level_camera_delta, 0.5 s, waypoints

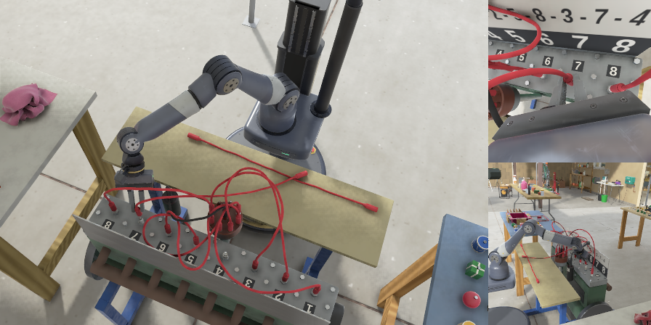R -283 1294 571, 4 79 -61, -100 0 -6, 16. Base. Camera 1419, 4 87 50, 100 -4 0

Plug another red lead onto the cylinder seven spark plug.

R499503493497502500484 B500500500
